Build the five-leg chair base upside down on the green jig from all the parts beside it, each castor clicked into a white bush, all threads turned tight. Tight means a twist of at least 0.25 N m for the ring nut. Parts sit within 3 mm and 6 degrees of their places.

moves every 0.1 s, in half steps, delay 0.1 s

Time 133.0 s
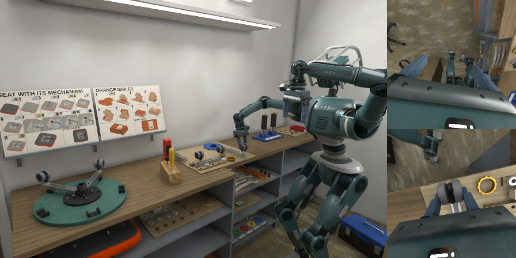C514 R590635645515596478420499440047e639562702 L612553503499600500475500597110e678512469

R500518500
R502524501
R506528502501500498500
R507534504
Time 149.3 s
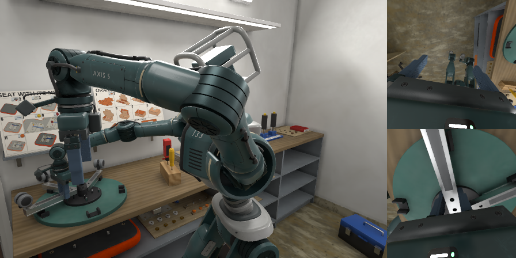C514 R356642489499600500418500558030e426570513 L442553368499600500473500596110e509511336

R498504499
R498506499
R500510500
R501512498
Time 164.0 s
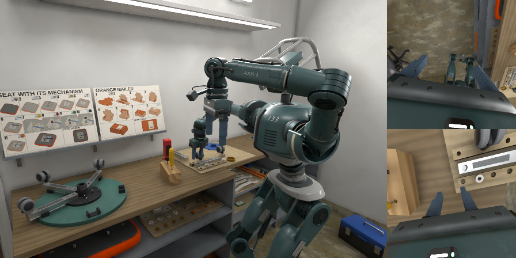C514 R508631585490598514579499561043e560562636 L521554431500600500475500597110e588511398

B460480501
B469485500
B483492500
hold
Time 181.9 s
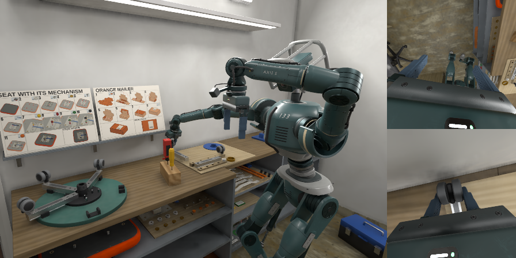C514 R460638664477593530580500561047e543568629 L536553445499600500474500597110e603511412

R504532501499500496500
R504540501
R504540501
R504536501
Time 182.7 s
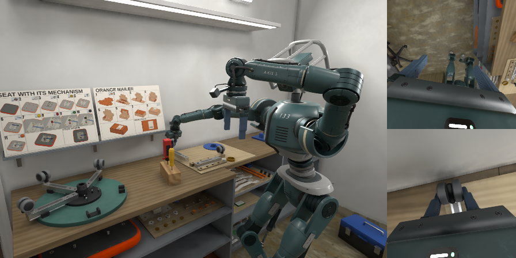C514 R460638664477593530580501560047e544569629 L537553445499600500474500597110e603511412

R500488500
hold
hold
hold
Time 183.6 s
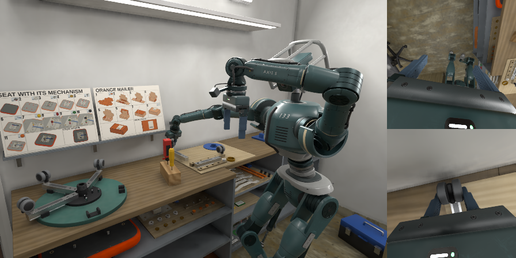C514 R460638664477593530580500560047e543569629 L536553445499600500474500597110e603511412

hold
R500504500500500500510
R500504500500500500505
hold
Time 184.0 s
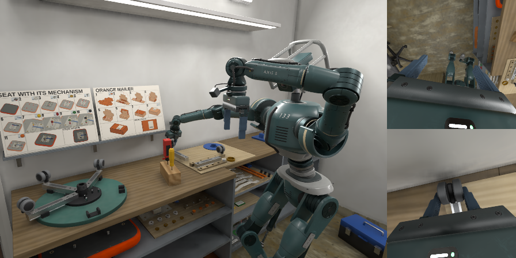C514 R460638664477593530580501560053e544569629 L537553445499600500474500597110e603511412

hold
R503492497
R506478493e509476513
R511462488e517470523
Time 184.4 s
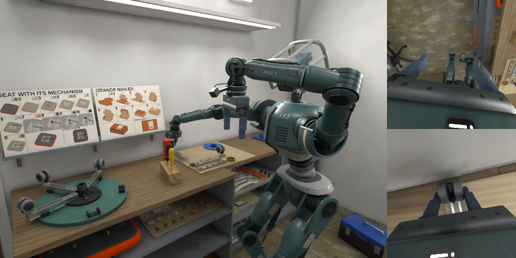C514 R460637663477593530580500560052e544569630 L536553445499600500474500597110e603511412

R515448481
R525452467493500494500
R541466445485500488500
R554492427477500484500
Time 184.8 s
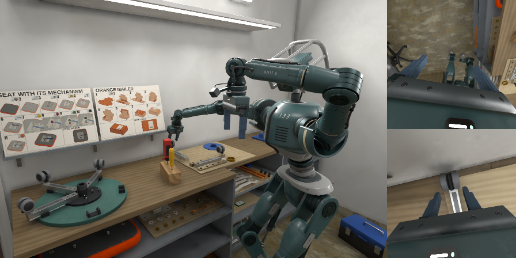C514 R465627657480594526580500560052e549562635 L537553445499600500474500597110e603511412

R563516417473500478500
R566532414471500476500
R562544421473500478500
R544546443479500484500
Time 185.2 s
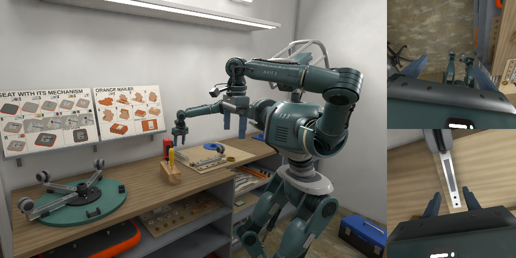C514 R478631640494600508580500561052e555562640 L536553445499600500474500597110e603511412

R524542471488500491500
R506530491
R501516498
hold
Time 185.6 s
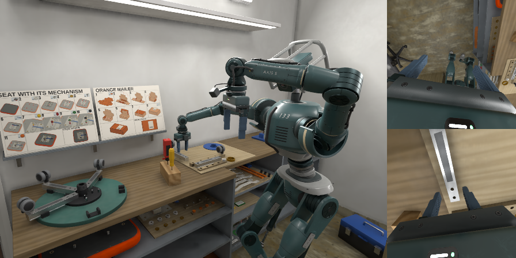C514 R483639634500600500580500561052e556564640 L536553445499600500474500597110e603511412

hold
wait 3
R502512501500500500491
R502528501e493500496
R500540500
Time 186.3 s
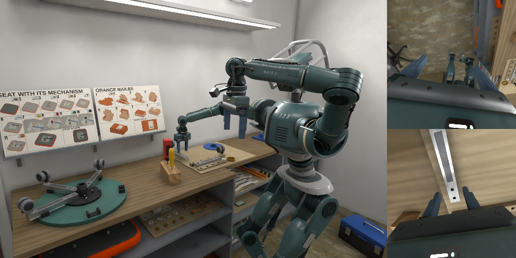C514 R483640634500600500580500561052e556565640 L537553445499600500474500597110e603511412

R498542499
R502540501
R500532500
R500518500
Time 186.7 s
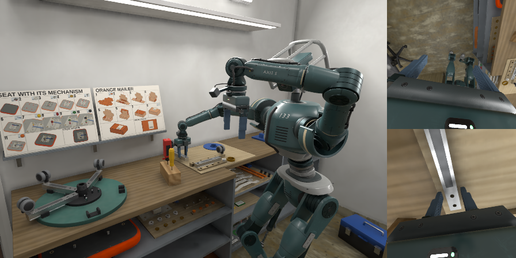C514 R483649634500600500580500561043e553566638 L536553445499600500474500597110e603511412

hold
hold
hold
R498498499500500500460
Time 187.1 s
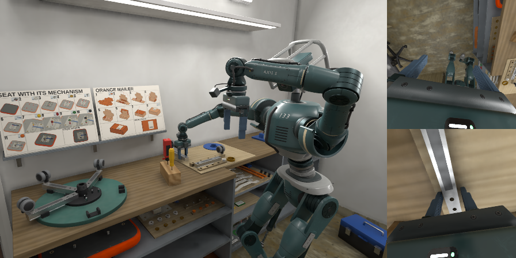C514 R483651634500600500580500561043e553567638 L537553445499600500474500597110e603511412

R500498500500500500460
R500500500500500500460
R500500500500500500467
hold
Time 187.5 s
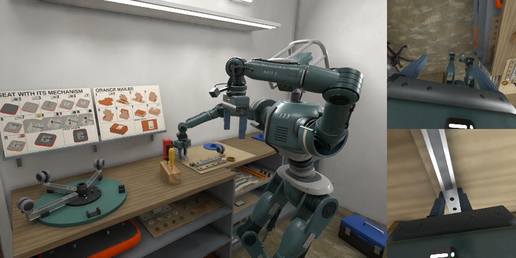C514 R483651634500600500580500561030e553567638 L537553445499600500474500597110e603511412

hold
R500498500
R500486500
R500468500
R498448499
R501432498
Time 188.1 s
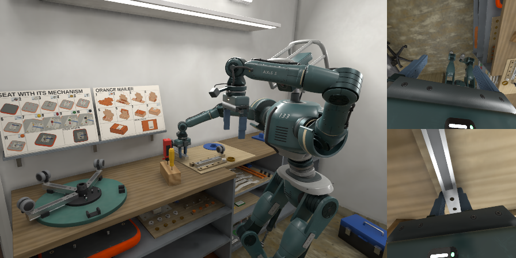C514 R483648634500600499580500561030e554566638 L536553445499600500474500597110e603511412

R503426497
R506426491
R510422486
R516422477
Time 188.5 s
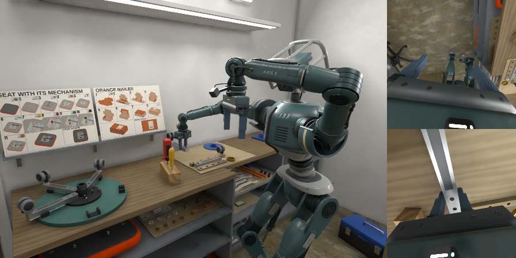C514 R484633633500600500580500561030e558563641 L536553445499600500474500597110e603511412

R529428462
R539438446500496500500
R544446435500484500500
R543452431500468500500
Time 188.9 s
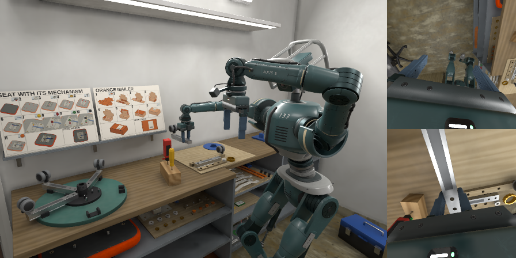C514 R490617625500600499579500561030e563560645 L536553445499600500474500597110e603511412

R526458449500448500500
R503462472500432500500
R489466487500426500500e486486492 Le500500500
R485466494502428501500
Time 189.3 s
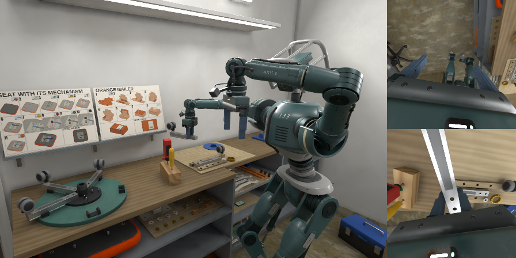C514 R496608614501600499551500586030e564559645 L536553445499600500474500597110e603511412

R485466496501428502500
R485468496501428502500
R485466496499428502500
R485466496499428502500
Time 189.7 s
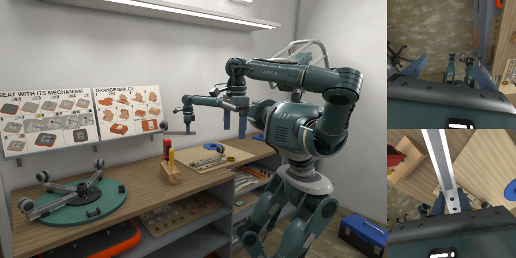C514 R493601613501600500498500600030e561557643 L536553445499600500474500597110e603511412

R485466496501428502500
R483466495499426502500
R483466495499426502500e483482487
R485466496499428502500
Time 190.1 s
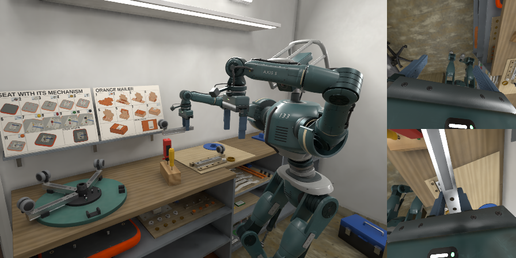C514 R489594612501600500444500583030e557555641 L536553445499600500474500597110e603511412

R486466496499430502500
R486470496498436501500
R488478499498452501500
R492486498498470501500
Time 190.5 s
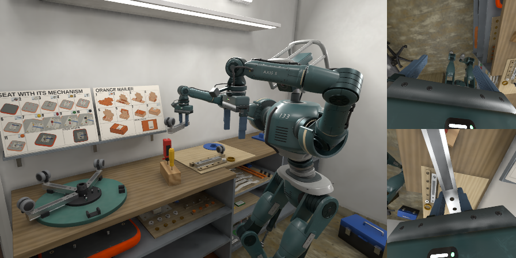C514 R486587611500600501410500543030e554552638 L536553445499600500474500597110e603511412

R499492498499486502500
R500496500498496499500
hold
hold
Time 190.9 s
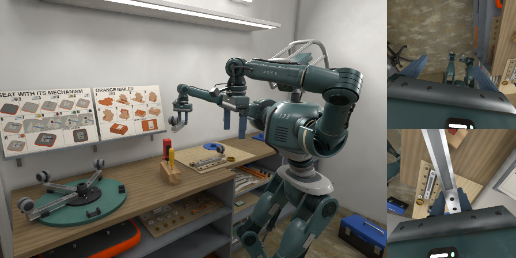C514 R485585611500600501404500529030e553552637 L536553445499600500474500597110e603511412

R501498498
R501498498498498501500
B502501500
B507503500
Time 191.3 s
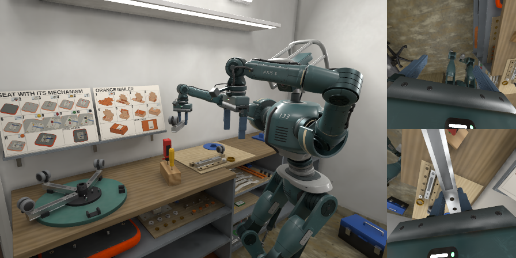C514 R485585611500600500404500529030e553552637 L536553445499600500474500597110e603511412

B515506500
B523509500
B530512500
B537515500
